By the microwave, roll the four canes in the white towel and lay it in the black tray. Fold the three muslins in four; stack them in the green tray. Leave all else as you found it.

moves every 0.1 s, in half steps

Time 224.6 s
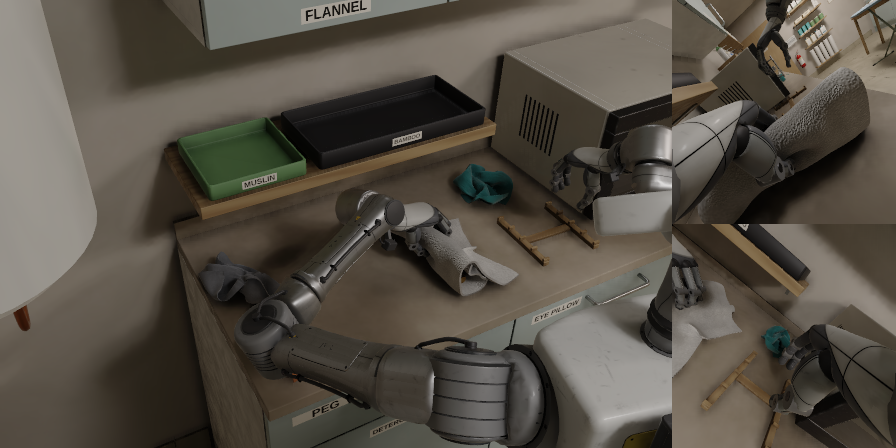C537 R625712555491599514448483584049t513518634i525583635m507583635r489584632e723674486 L551735540531594516416535458021t516464632i525427634m507428634r488427632e473708447

L503472499t501486496m500504499
L501478498t500489497i499507499m500503500r500503499
L501482498t500489496i499508498m500504500r500504499
Lt500488496m500505499
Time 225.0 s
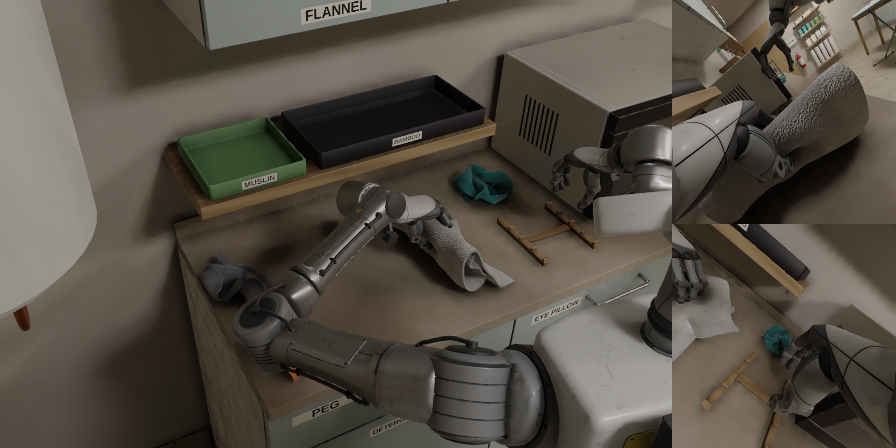C537 R625712555491599514448483584049t513518634i525583635m507583635r489584632e723674486 L552731540531594516416535458015t517461632i524430634m507431634r488428632e473705448

Lt500487496i499509498r500504500
Lt500487496
Lt501487496r500504499
Lt501486496m500504499
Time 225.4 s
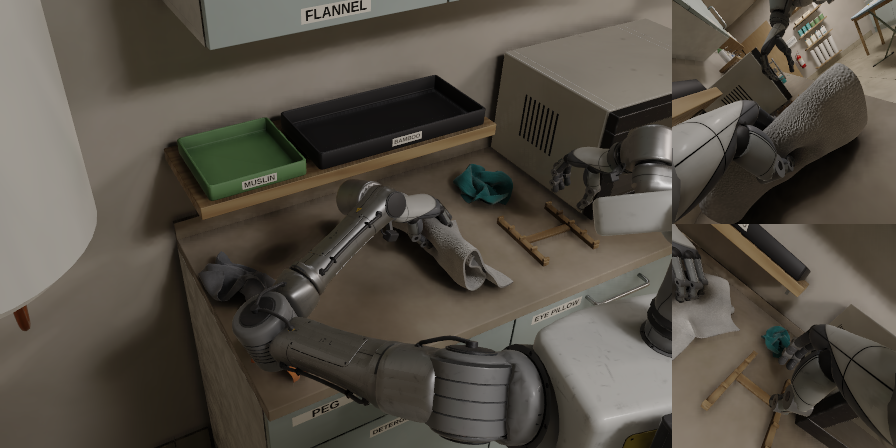C537 R625712555491599514448483584049t513518634i525583635m507583635r489584632e723674486 L552731540531594516416535458014t517461632i524431634m507432634r488430632e473705448

Lt501486495r500504499
Lt501485495m500504499
Lt501486496r500504499
Lt501487496
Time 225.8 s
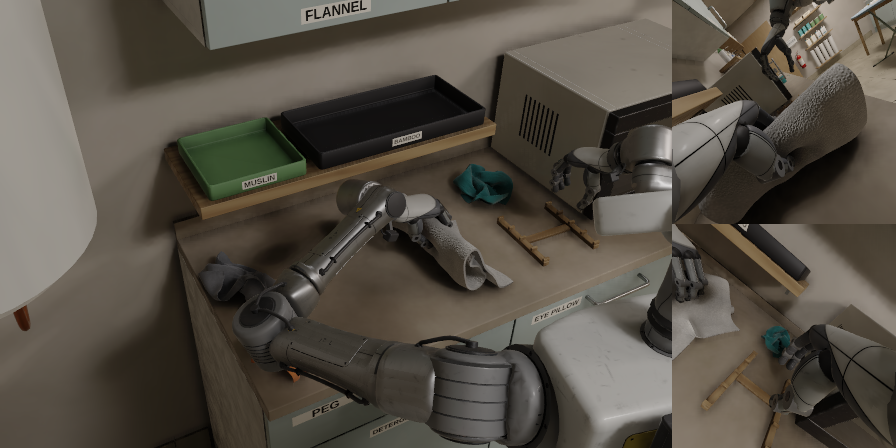C537 R625712555491599514448483584049t513518634i525583635m507583635r489584632e723674486 L552731540531594516416535458014t517461632i524431635m507432634r488430632e473705448

Lt501488496
Lt500489496i500507498r500504499
Lt500490497i500506498m500503499
R497498497 L499500497t500491498i500506499
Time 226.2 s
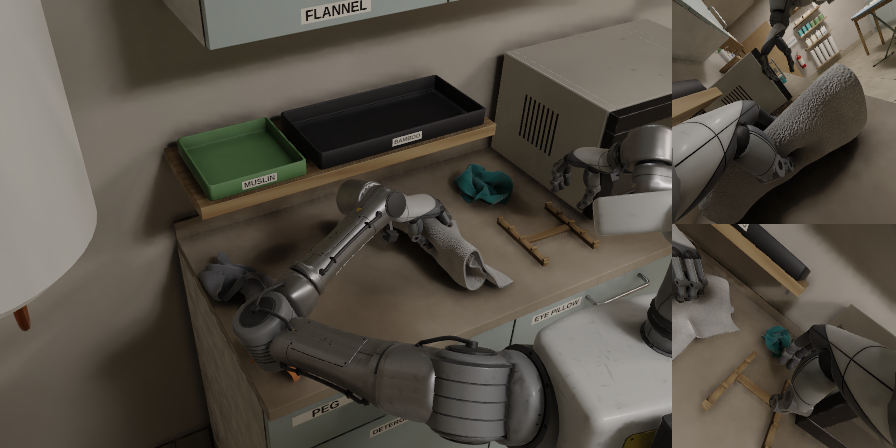C537 R625712555491599514448483584049t513518634i525583635m507583635r489584632e723674486 L552731540531594516416535458014t517462633i525431634m507433634r488431632e473705448

R495500496 L497504497t500490498
R489502494 L496512494503500499500t500490497
R483504495499502497500 L494518494t500491497i499505499m499503500r500504499
R477506495 L492522493501500496500t500493498i499504499m500502500r500505499
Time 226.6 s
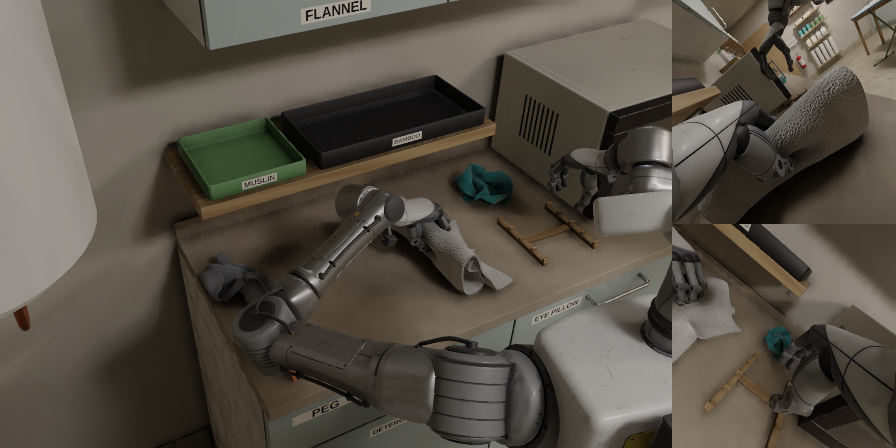C537 R624712554491599514448483584049t513518634i525583635m507583635r489584632e721675487 L551733540532593516417536458015t516463633i525431635m507433634r488431632e472707446

R472506495496502499500 L491524495t500495499i500503499
R468508494496502499500 L493520496t500495499m500501500
R468508494497502497500e469506526 L496514494t500495499i500502500
R468510494497502497500e472506522 L499510496502498501500t500496499m499500500r500501499
